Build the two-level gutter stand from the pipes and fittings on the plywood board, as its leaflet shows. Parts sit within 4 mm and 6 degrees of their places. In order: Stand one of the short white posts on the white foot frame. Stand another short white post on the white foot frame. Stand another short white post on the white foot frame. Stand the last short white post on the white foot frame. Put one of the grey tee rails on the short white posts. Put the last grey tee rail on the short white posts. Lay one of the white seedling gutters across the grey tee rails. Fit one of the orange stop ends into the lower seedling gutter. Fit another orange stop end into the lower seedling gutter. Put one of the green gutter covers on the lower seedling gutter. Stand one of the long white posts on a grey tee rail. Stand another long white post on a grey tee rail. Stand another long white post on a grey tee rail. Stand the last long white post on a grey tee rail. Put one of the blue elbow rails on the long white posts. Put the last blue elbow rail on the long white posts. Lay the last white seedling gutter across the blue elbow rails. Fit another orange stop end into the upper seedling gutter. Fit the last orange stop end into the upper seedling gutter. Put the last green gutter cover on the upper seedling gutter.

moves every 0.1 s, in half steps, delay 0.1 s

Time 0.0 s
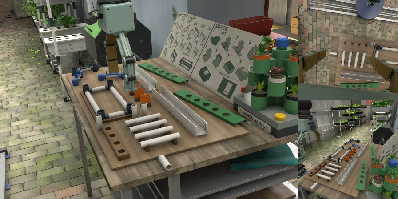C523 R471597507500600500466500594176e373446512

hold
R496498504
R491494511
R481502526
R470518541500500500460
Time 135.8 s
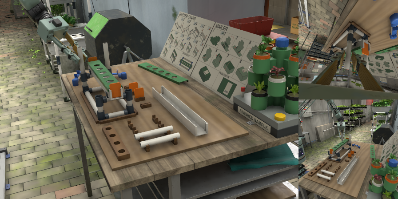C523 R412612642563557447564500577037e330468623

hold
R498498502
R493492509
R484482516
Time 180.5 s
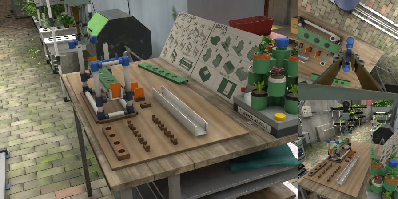C523 R416595661500600501441499581019e347449586

R542462443496534500500
R541472447498526500500
R532488456498516498500
R523504469
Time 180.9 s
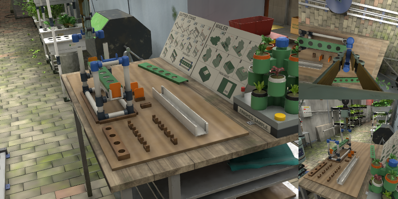C523 R425587649499600501463499593019e349446578

R512518485498502498500
R503520494
R500514500
hold
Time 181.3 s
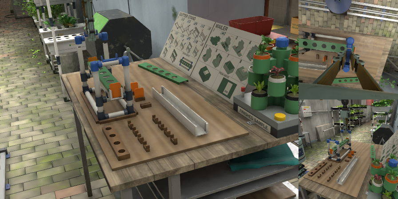C523 R428589645500600500466500594019e351446577

hold
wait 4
R500502500
R498506500
R498510500
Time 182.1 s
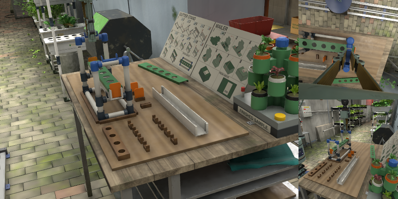C523 R428590645500600500466500594019e351446577

R500510500
R500510500
R500510500
R500510500
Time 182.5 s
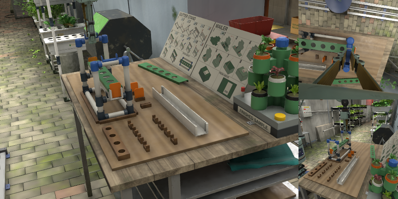C523 R428592645500600500466500594019e352447578

R500510500
R500510500
R500510500
R500510500
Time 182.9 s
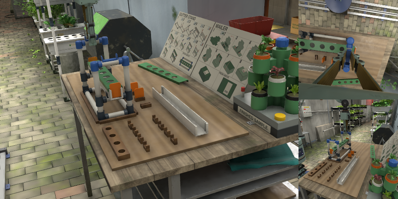C523 R428594645500600500466500594019e353448578

R500510500
R500508500
R500506500
R500504500
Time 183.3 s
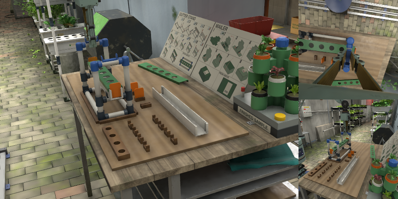C523 R428596645500600500466500594019e353448579

hold
hold
hold
R500500500500500498524
hold
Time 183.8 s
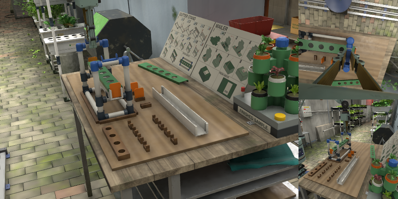C523 R428597645500600500466500594019e354448579

hold
R500500500
hold
hold
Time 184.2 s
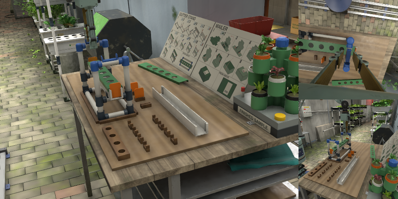C523 R428597645501600500466501594044e353448579

R500494500
R500480500
R502462498
R504444496
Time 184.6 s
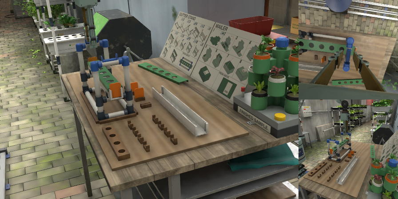C523 R428595645501600500466500594044e352448579

R518440484500504502500
R540450464500512502500
R563472447500522502528
R576492436500532500500
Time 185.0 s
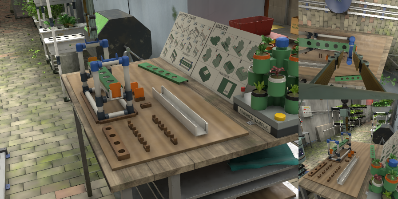C523 R432583641501600500469500595044e351445574

R581506431500538500500
R581518431500540500500
R580524433498540498500
R578528434498540498500
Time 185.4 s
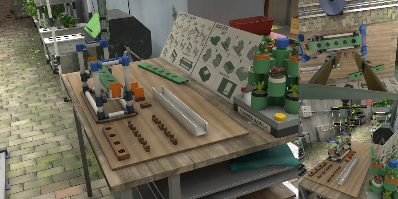C523 R449584628499600501495499600067e361447568

R578530434498540498500
R577532432498540498500
R576536434498540496500
R576540436498538496500
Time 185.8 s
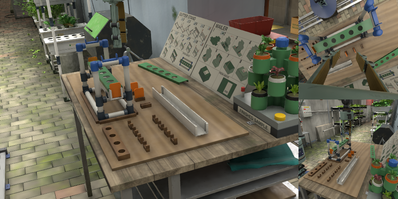C523 R465590614499600500524500597072e372453564

R576542436500538496500
R576542436500540498500
R574544436498540496500
R572548438498538496500
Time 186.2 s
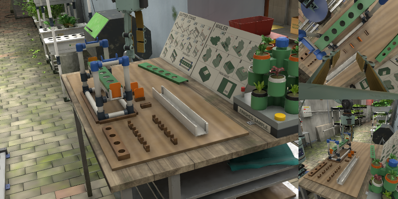C523 R481598600499600501552500586072e385461559

R570550440500538496500
R572552440500540496500
R568558443498540498500
R568560443498540498500
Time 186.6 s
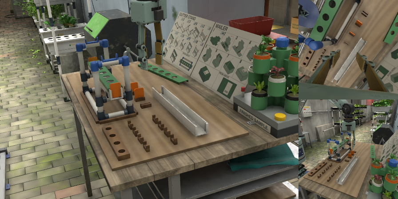C523 R497608587499600500574501567072e397471554

R565564445500538496500
R561568449500536496500
R552570458500532496500
R539568470500520496500
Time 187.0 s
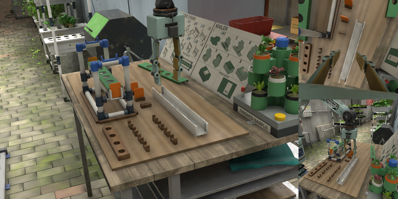C523 R511621575498600500590502543072e410485549

R522554480499510494500
R511538491
R504524498
hold
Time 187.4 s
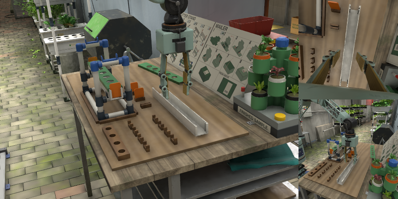C523 R516633570499600501594501534072e416493547

hold
hold
hold
hold
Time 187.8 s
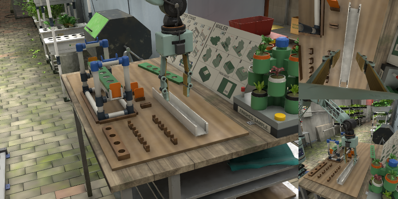C523 R517635571500600500594500534072e416493547

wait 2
R500510500
R500522500
R500538500
R500546500
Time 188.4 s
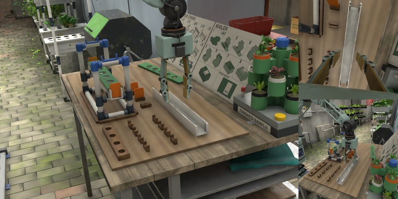C523 R517638571500600500594500534072e416494547

R500544500500500500500
R500536500
R500524500
R500516500
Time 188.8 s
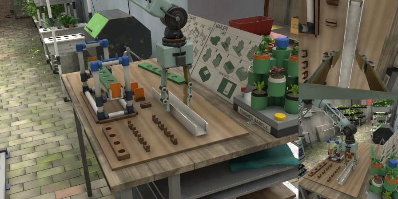C523 R517646571500600500594500534072e419498548

hold
hold
hold
R500500500500500500473
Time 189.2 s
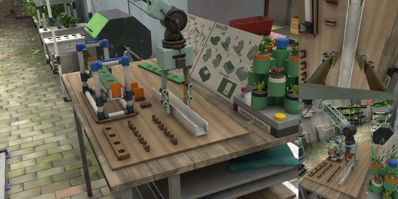C523 R517648571500600500594500534072e420499548

hold
hold
hold
hold
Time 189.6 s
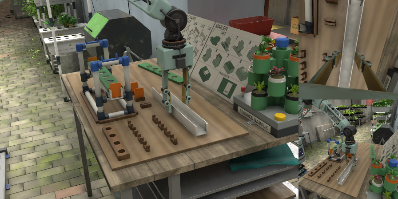C523 R517648571500600500594500534050e420499548

R500500500500500500492
R500494500
R500480500
R498454502
R494426503
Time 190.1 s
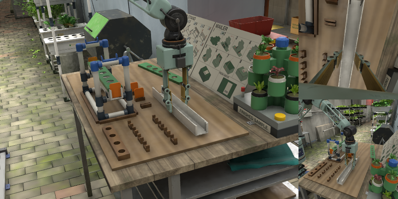C523 R517646571500600500594500534049e419499548

R485406508
R475396513
R466394518
R456398523
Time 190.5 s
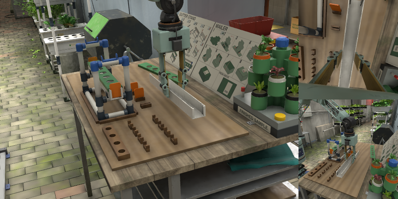C523 R514628572501600501594499534049e412487547

R447404528
R441408530
R435412533
R429418536
